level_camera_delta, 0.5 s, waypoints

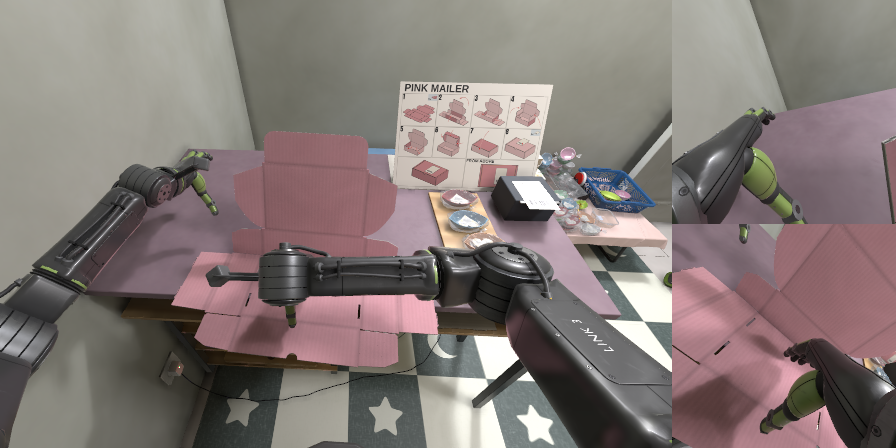R -79 523 322, 0 100 -5, 3 5 100, 96, tips 15 -10 124, 22 104 125, 4 105 125, -13 105 121, -28 103 103. L -308 468 605, 28 88 39, 29 31 -91, 96, tips 15 37 106, 21 -130 107, 4 -130 108, -13 -131 104, -31 -125 83. Base. Head 3 46. Camera 1368, 0 71 71, 100 0 0

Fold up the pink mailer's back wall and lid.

R575521536497509500500t500500500m500500500r500500500l500500500 L501500500t500500500i500500500m500500500r500500500l500499500 B500500500
